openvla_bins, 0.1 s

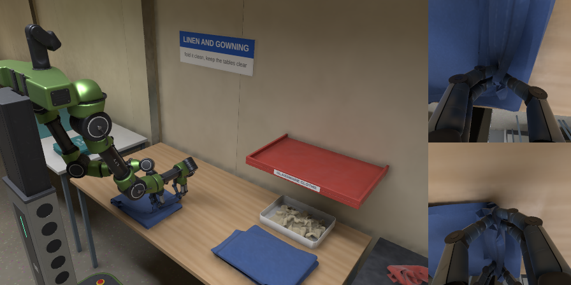R -194 298 1827, -5 89 45, 75 33 -58, 2, tips 0 -17 144, 12 2 144, -12 1 146. L -305 339 1736, -4 89 45, 75 33 -58, 1, tips 0 7 143, 12 -11 144, -12 -11 146. Base. Camera 1107, 1 -90 -43

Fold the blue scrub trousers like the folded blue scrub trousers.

128 128 128 128 128 128 0 128 128 128 128 128 128 128 128 128 128 128 128 128 128 128 0 128 128 128 128 128 128 128 128 128 128 128 128
